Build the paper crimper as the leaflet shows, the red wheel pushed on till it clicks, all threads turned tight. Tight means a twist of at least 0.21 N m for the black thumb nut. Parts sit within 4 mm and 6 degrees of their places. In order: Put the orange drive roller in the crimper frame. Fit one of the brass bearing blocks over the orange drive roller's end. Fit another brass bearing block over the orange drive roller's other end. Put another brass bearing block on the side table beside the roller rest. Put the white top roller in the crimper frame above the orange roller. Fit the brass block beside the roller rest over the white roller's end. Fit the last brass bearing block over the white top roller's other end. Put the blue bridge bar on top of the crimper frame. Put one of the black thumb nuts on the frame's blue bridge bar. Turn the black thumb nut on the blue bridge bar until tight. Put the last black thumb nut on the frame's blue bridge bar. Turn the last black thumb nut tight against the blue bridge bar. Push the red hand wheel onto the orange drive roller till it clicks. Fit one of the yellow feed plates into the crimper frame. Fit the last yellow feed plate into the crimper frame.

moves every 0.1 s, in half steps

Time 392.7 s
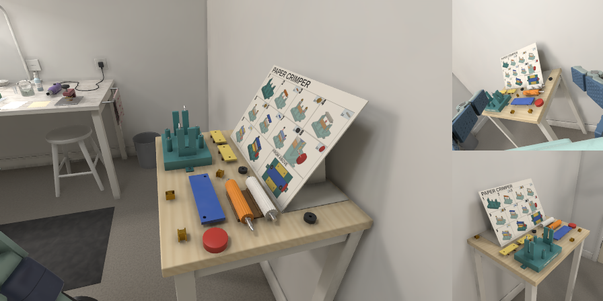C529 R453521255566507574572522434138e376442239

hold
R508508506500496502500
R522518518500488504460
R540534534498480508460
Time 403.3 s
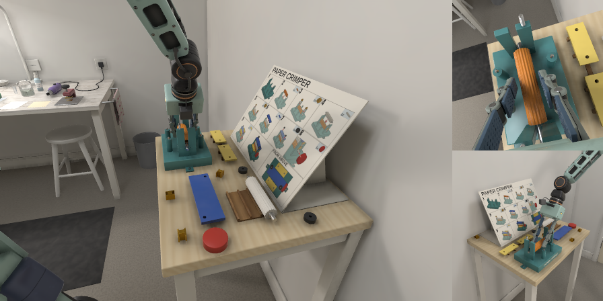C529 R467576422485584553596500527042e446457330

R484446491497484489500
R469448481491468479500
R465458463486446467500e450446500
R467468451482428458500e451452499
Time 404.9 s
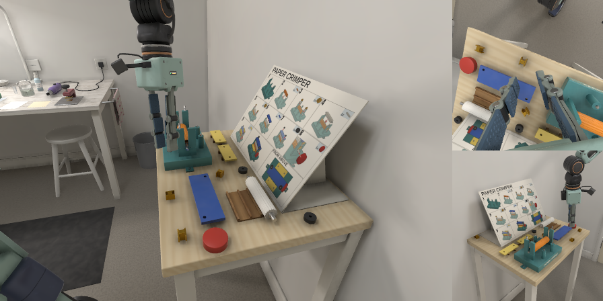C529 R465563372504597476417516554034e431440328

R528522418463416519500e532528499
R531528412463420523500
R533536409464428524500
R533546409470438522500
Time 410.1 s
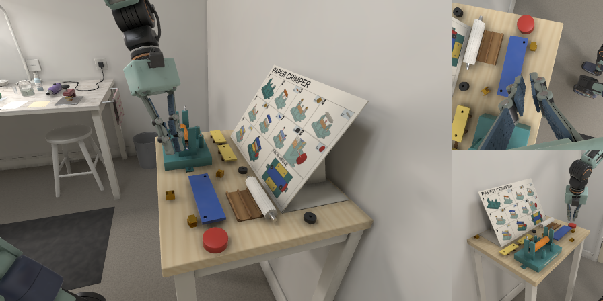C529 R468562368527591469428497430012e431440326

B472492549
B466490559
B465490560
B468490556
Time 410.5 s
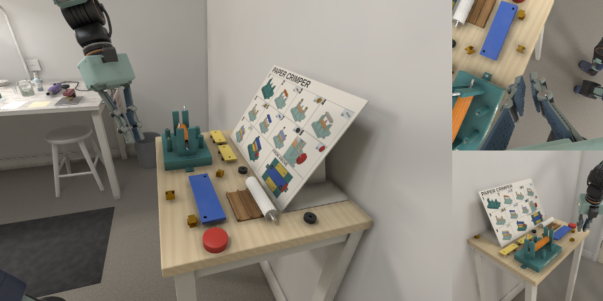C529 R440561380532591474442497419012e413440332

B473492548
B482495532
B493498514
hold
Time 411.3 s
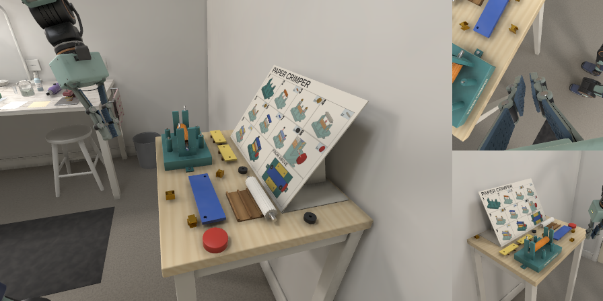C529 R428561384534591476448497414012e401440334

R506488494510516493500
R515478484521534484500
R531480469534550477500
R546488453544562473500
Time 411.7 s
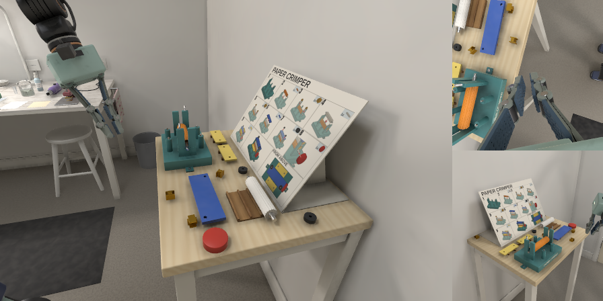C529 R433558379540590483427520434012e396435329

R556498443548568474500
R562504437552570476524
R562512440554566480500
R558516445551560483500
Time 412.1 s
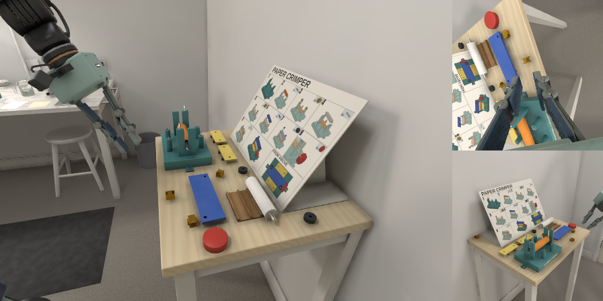C529 R446560365550587496413549491030e390429322

R551516452545552486500
R546518456542546488500e513502487
R545520457540544491500
R542520460538540493500
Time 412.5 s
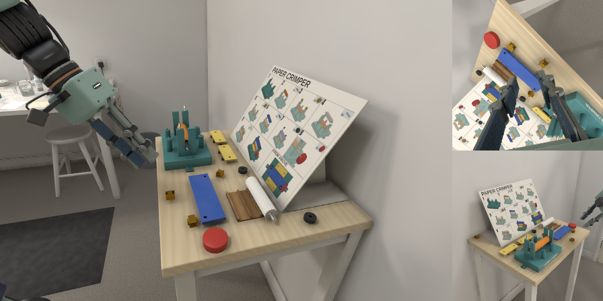C529 R456564356556583504422551536036e392429319

R542524460541540493500
R544528459545542494500
R552538456552546495500
R556548454558550495500
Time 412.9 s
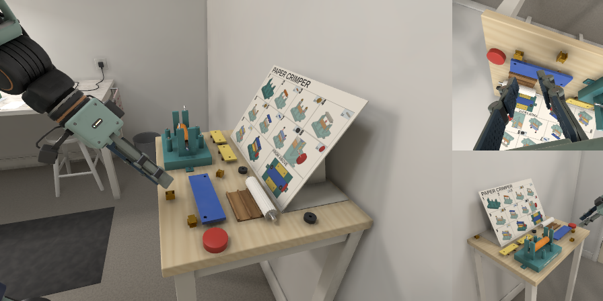C529 R467571346562578512443534575036e405434311

R554554460559548497500
R547558470555542498500e598590392
R531552483542530500500e579590401
R517538494525518500500e552574425
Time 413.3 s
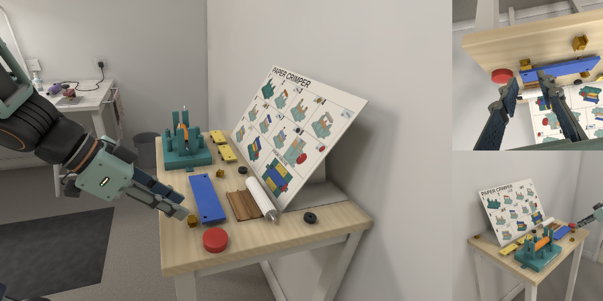C529 R475583341567572521467503594036e425452290

R508520500511510500500e528544457
Re508514486
R500500500
hold
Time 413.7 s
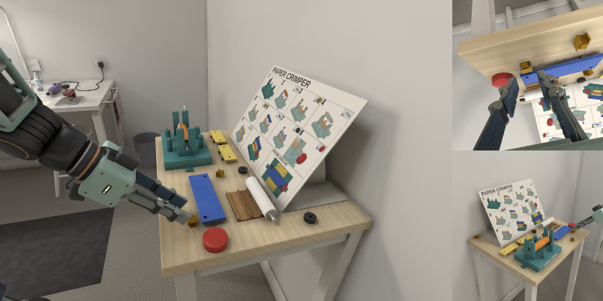C529 R476584341567571521470501595036e429458284

R501504499
R511520503e515526487
R518536507e527550479
R514538506e525548486
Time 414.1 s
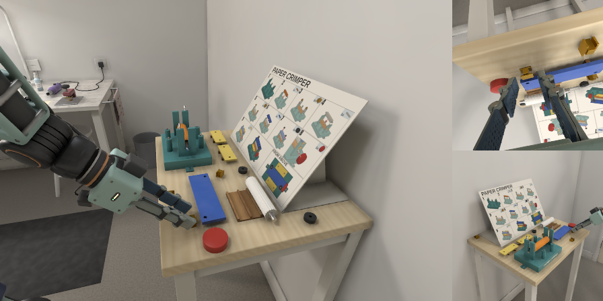C529 R478590342567571521470500595036e432464282

R506526503e516530493
R501514501e508514497
Re503504500
hold
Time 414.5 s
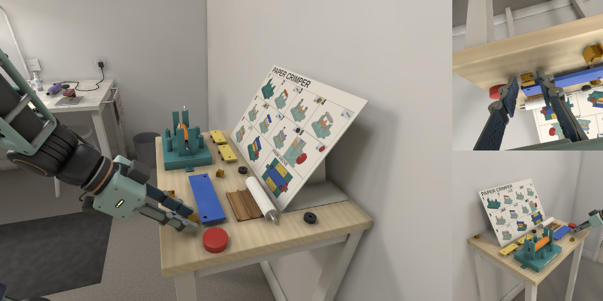C529 R479592342567571521469501595036e434468281

R500500500501500501480
hold
hold
hold
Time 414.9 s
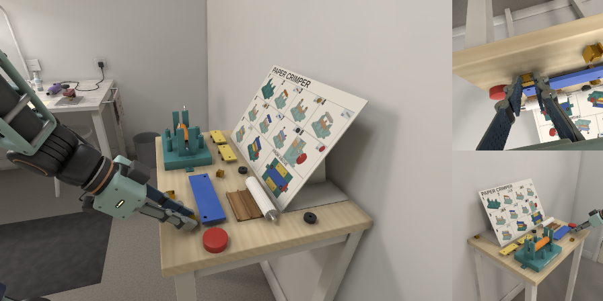C529 R479592342567571522469500595021e434468281

hold
hold
R500500500500500500495
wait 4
R500482500494496497500
R500466497484490496500
R499470496462474493500
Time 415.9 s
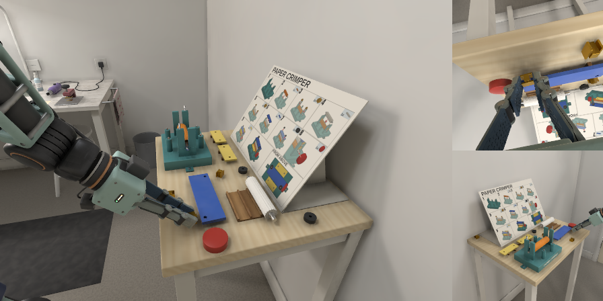C529 R479589342567571520466505594021e432463283

R497486492441460489500e474444595
R497494489428452490500
R496494487425450493500
R494494486422450496500
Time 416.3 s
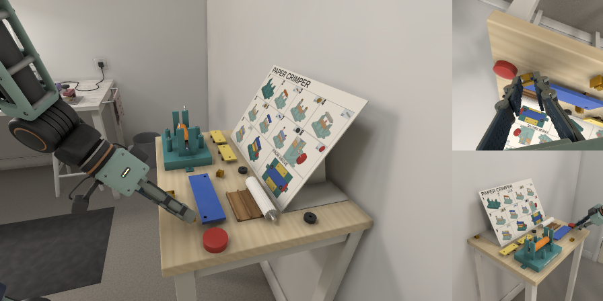C529 R478587339567574508439549562021e426453304

R493498484425450499500
R496498484424448503500
R496500484424448506500
R494502486424448509500
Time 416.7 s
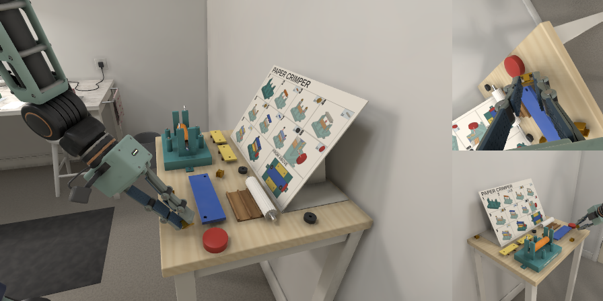C529 R477587336566574492425566500021e418450322

R493502484425448513500
R494504486427450517500
R494504486428450519500
R494506489432452520500
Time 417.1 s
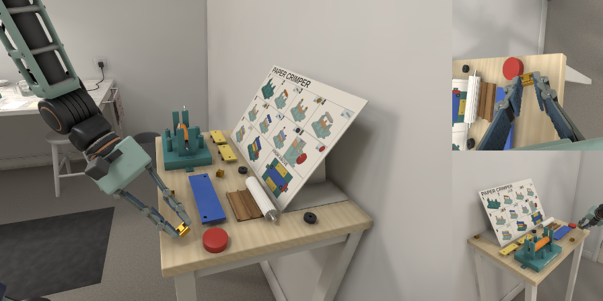C529 R476587332564573476431540440021e411451338

R494510489435454523500
R499512493449464520500
R499516496463474514500
R500518497480486509500
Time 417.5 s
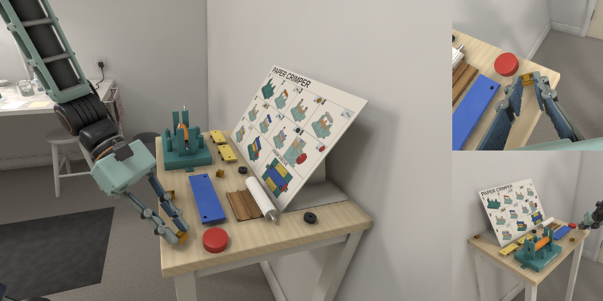C529 R475590331561571465449502414021e408456347

R500516500
R499510499
hold
hold
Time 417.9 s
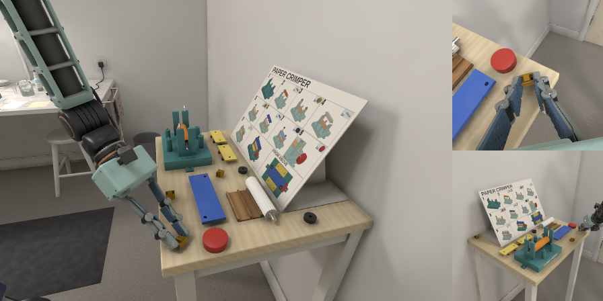C529 R475592331561571465450499413021e409458348

hold
R500500500500500500511
hold
hold
hold
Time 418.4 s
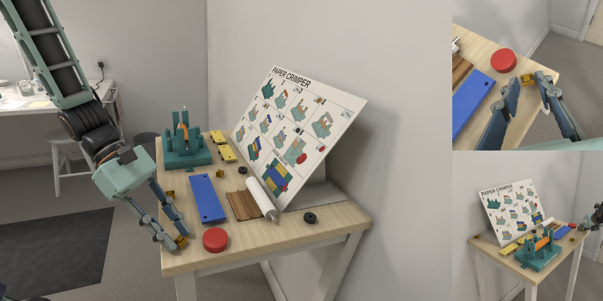C529 R475592331561571465451499413032e409458348

hold
hold
R500488500
R500468500
R501460499508514503500
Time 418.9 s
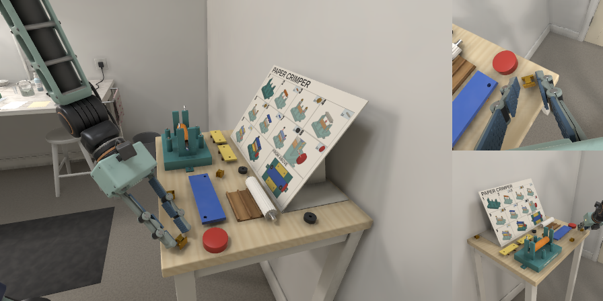C529 R475589331561571465451499413032e408456346

R506468500523540508500
R511480503531560511500
R513488504533572513500
R513490504528580514500
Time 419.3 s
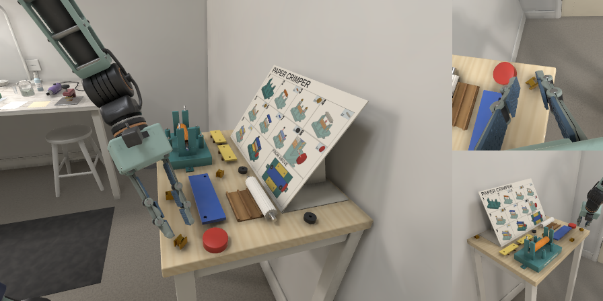C529 R477584331540582459420510441032e412450335

R511494506526582514500
R510498507520584514500
R510498504513586513500
R510502504506580511500
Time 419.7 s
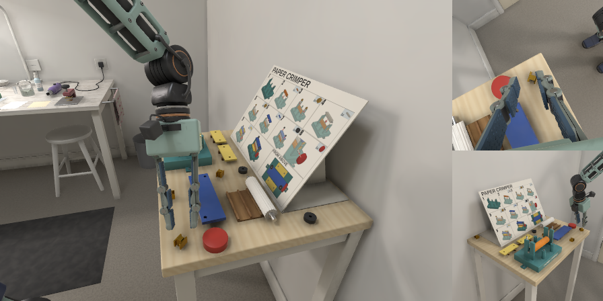C529 R479582332503591458400505503032e423459327

R507504504501568510500
R504504501497556508500
R503506500494542506500
R501506499497524503500
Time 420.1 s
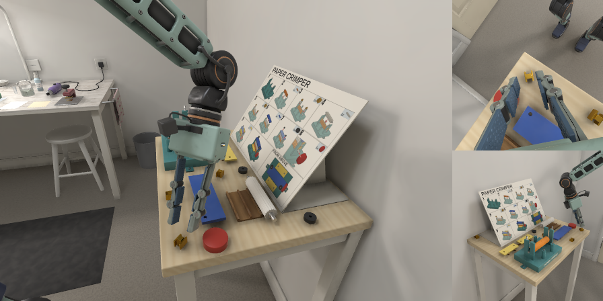C529 R481583333479589460411499546032e431471327

R500502500499510501500
hold
hold
hold
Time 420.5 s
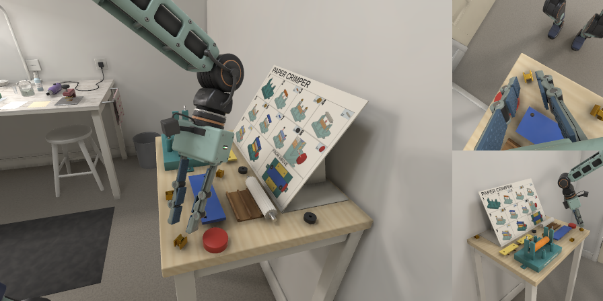C529 R481583333477589461413499550032e432473327

hold
R497520494500496500500
R494538489500492500500
R496538490
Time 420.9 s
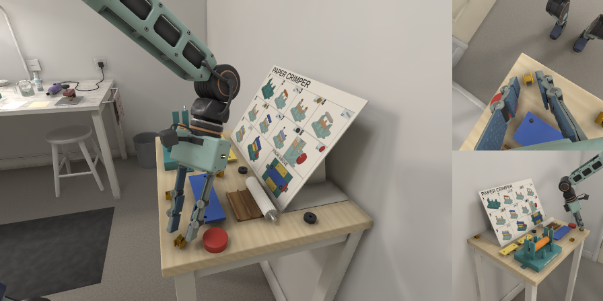C529 R480588331478589460411499546032e432474327

R499524496
R499512499
hold
R500500500
R500500500500500500480
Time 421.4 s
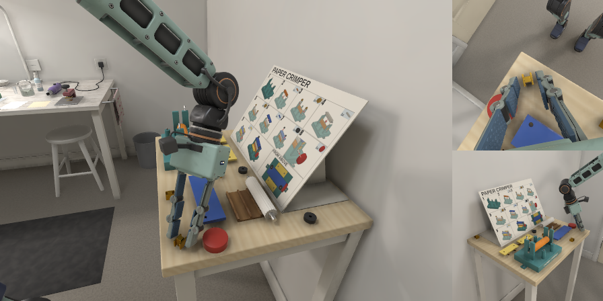C529 R480591331478589460411499546032e433476327

hold
hold
hold
hold
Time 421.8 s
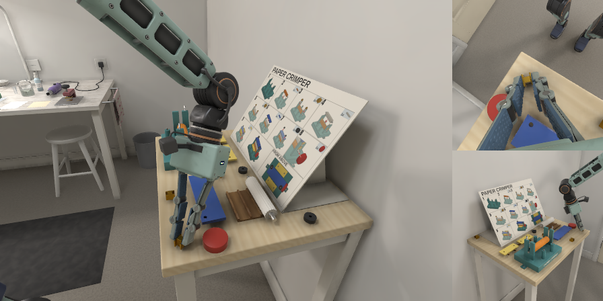C529 R480591331478589460411499546016e433476327

hold
R500500500500500500494
hold
hold
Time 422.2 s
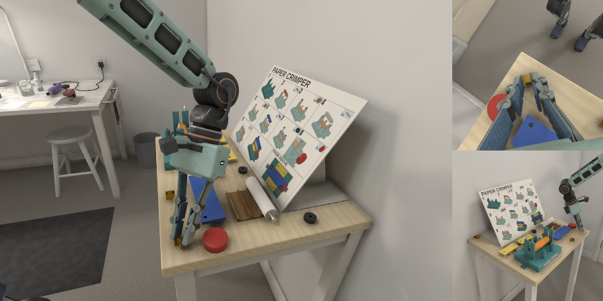C529 R480591331478589460411499546016e433476327

R500476503503494500500
R500448508507484501500
R497424528517462503500
R493412555524440504500
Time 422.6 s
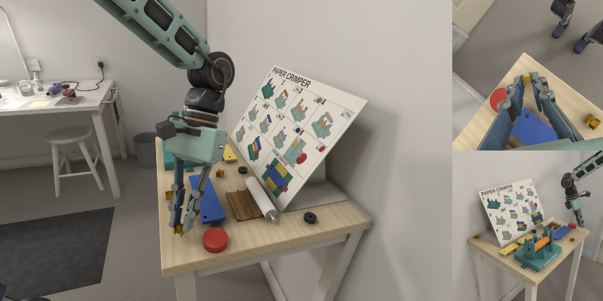C529 R479581334483591463406496533016e429466325

R488412578524426504500
R486424593523418503500
R486438605521414498500
R485446609518412496500
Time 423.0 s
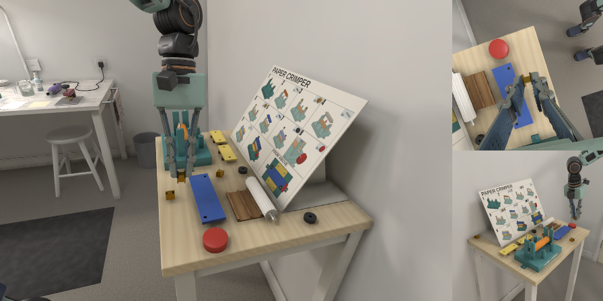C529 R477564354502597475404494471016e419450322

R484452613514410494500e473468496
R484458616510408490500
R484468613506408486500
R482474612501408482500
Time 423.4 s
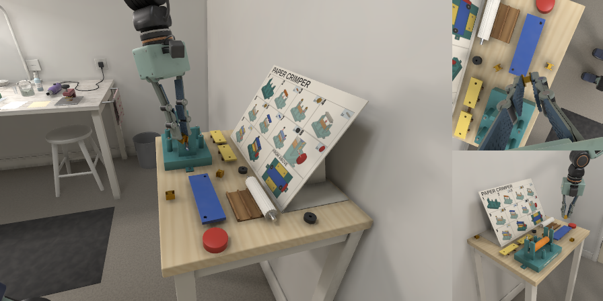C529 R473555379521597491446504416016e413445323

R485482609497410477500
R486492599496414476500
R489506579493424476500
R492518557491436477500
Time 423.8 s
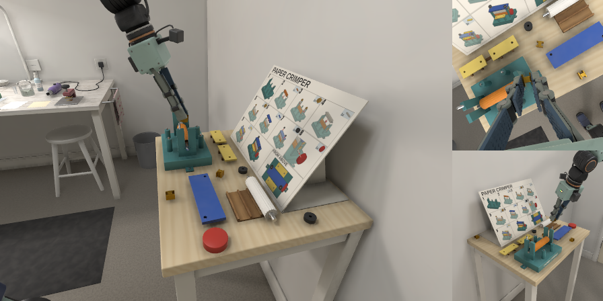C529 R470553400539592507508504400016e409444328

R494528528494460486500
R499530507499484493500
R501520499500496497500
hold
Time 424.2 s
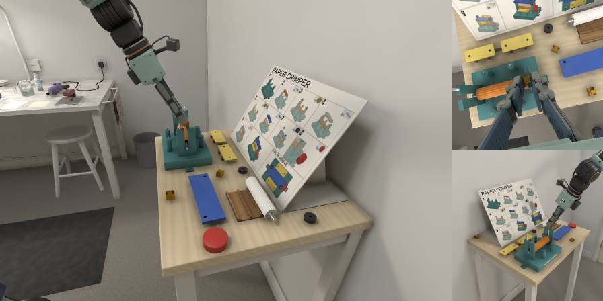C529 R469559404544589512527500404016e409445331

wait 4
R501500499
hold
hold
hold
R500502500
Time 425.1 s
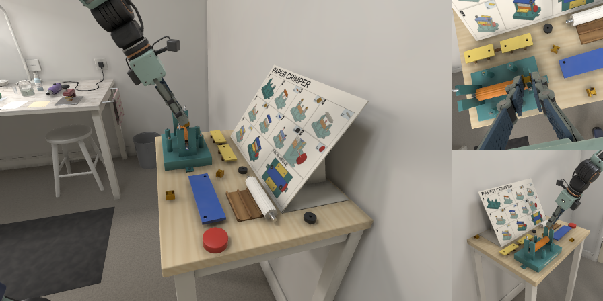C529 R469559404544589512527499404016e409445331

R501504501
R501508501
R500510500
R500510500
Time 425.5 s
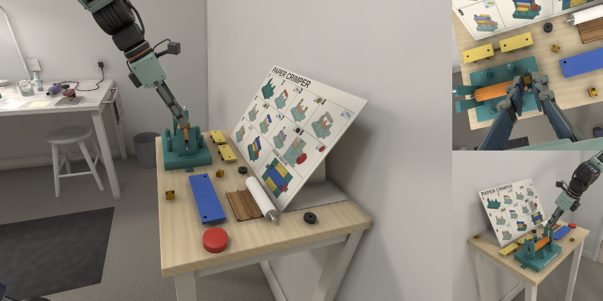C529 R470561404544589512527500404016e410446331

R500512500
R500512500
R500514500
R500512500
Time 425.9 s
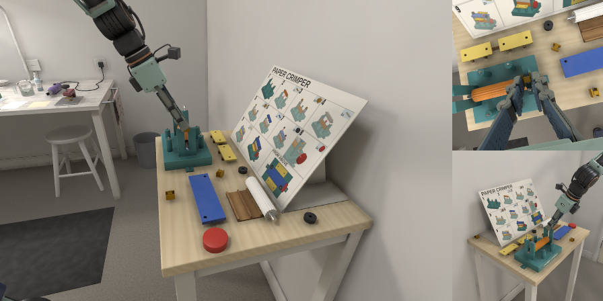C529 R470563404544589512527499404016e410447332

R500510500
R500510500
R500512500
R500512500
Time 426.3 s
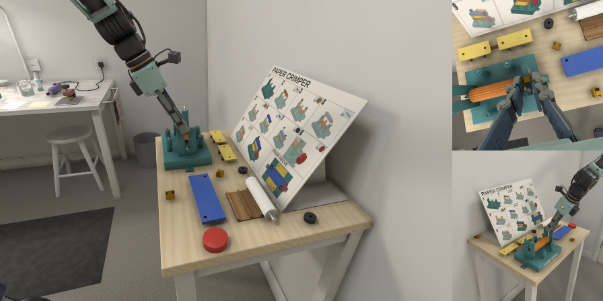C529 R470566404544589512527499404016e411448333

R500512500
R500510500
R500510500
R500510500
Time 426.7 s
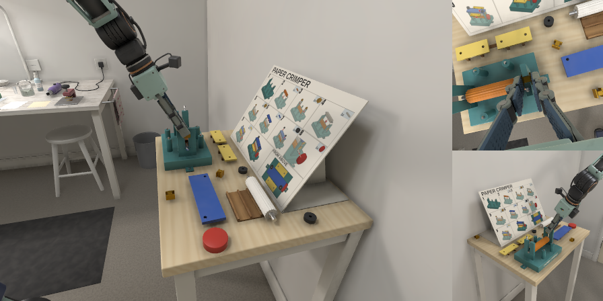C529 R470568404544589512527500404016e411449334

R500512500
R500512500
R500510500
R500510500
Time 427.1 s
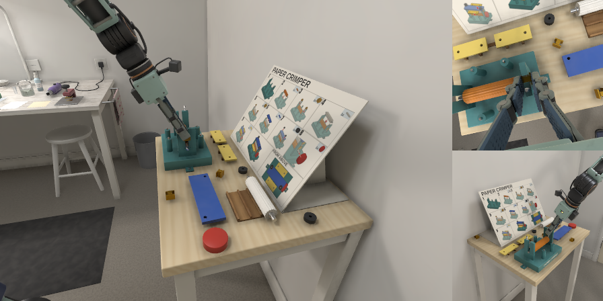C529 R470570404544589512527499404016e412450335

R500512500
R500512500
R500510500
R500510500
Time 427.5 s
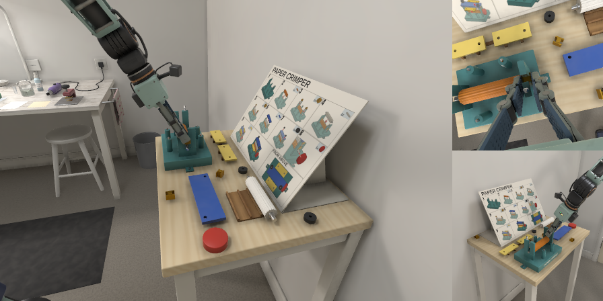C529 R470573404544589512527499404016e412451336

R500506500
hold
hold
R500502500500500500510
R500502500500500500509
